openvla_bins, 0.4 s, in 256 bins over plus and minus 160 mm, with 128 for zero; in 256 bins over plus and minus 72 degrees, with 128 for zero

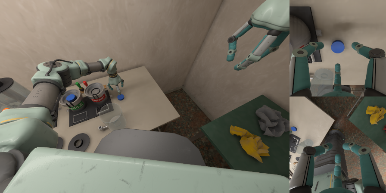R 286 -106 290, 0 59 81, 50 70 -51, 32, tips 0 -24 147, 20 12 146, -21 12 146. L -220 -59 795, -1 59 81, 58 -66 48, 82, tips 0 49 147, 42 -25 146, -42 -25 147. Base. Camera 1526, 0 -59 -81

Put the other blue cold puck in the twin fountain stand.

128 128 128 128 128 128 57 128 128 128 128 128 128 128 128 128 128 128 128 128 128 128 147 128 128 128 128 128 128 128 128 128 128 128 128
